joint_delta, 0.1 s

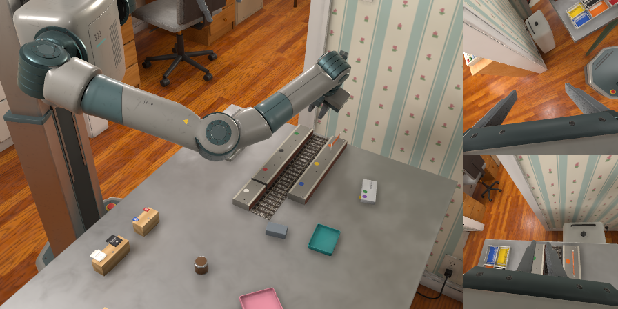R joints 70 6 -52 63 -100 89 -12, 717 88 103, -7 53 -84, 85 -40 -33, 26. L joints 89 104 -63 141 -84 89 -4, 361 486 236, 38 2 -92, -62 -74 -27, 128. Torso joints 662. Base. Camera 670 -1129 900, -13 77 -63, 99 17 0

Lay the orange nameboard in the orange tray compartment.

R532498467469444465435500 B500500500
